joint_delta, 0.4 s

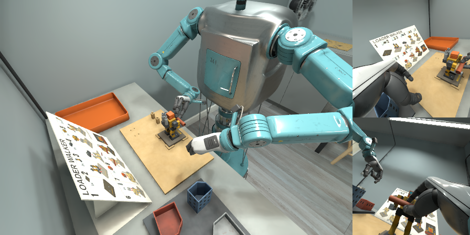R joints 51 29 -116 112 104 85 -54, 387 -4 923, 77 52 -38, 45 -1 89, 3, tips 16 33 124, 16 58 125, 6 45 62. L joints 67 69 -71 110 95 -43 16, 463 220 971, -19 -42 -89, -91 42 0, 25, tips 15 -19 124, 15 -74 125, 7 -44 74. Torso joints 324. Base. Camera 736 489 1465, -42 -61 -67, -80 60 -4

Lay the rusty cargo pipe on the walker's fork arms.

R492495500481492503513497t501510497i501490497m500500500 L500500500500500500500501t500500500i500500500m500500500 B500500500
